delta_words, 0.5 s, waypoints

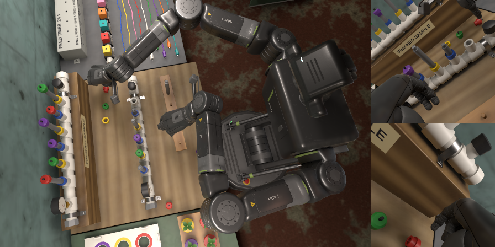R -336 932 435, -8 97 22, -100 -8 1, 26, tips 15 18 124, 15 75 125, 6 44 74, -10 40 66, -22 39 59. L -40 879 250, 0 100 0, 98 0 19, 40, tips 15 -19 124, 24 -74 125, 6 -75 126, -10 -40 66, -21 -39 59. Base. Camera 991, 0 96 28, 100 0 0

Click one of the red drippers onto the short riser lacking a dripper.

R down 2 away 2 tipnear 24 ccw 2 tipright 2 close 1t500501500i500499500m500500500r500500500l500500500 L right 0 open 1t500500500i500500500m500500500r500500500l500500500 B500500500
